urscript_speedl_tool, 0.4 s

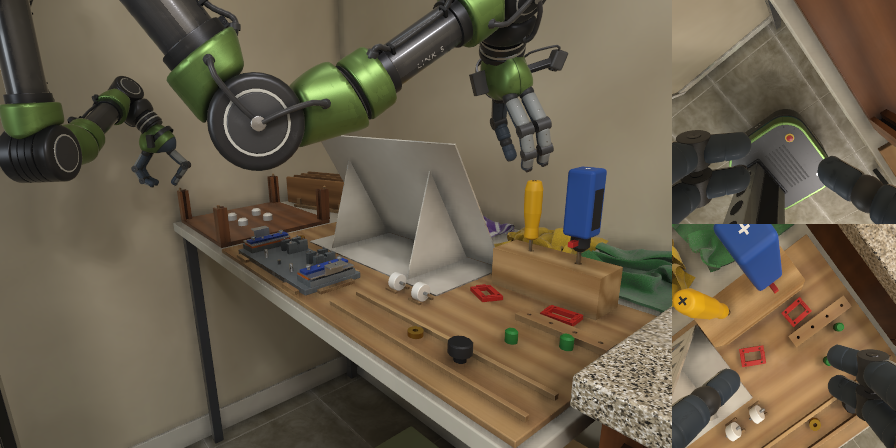R 267 99 668, 27 96 1, 6 -1 -100, 60, tips 0 -39 145, 12 38 146, -12 38 147. L -450 207 1145, 0 100 0, 99 0 -11, 40, tips 0 29 129, 12 -28 131, -12 -28 131. Base. Camera 366, -1 28 96, 100 5 0

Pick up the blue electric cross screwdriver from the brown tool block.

speedl(in_tool([0.140, -0.045, 0.002, -0.18, -0.38, 1.24]), a=5) # right
rq_move(133) # right
set_thumb([0.000, 0.000, 0.000]) # right
set_index([0.000, 0.000, 0.000]) # right
set_middle([0.000, 0.000, 0.000]) # right
speedl(in_tool([0.000, 0.001, 0.000, 0.00, 0.00, 0.00]), a=5) # left
rq_move(175) # left
set_thumb([0.000, 0.000, 0.000]) # left
set_index([0.000, 0.000, 0.000]) # left
set_middle([0.000, 0.000, 0.000]) # left
set_base([0.000, 0.000, 0.000])
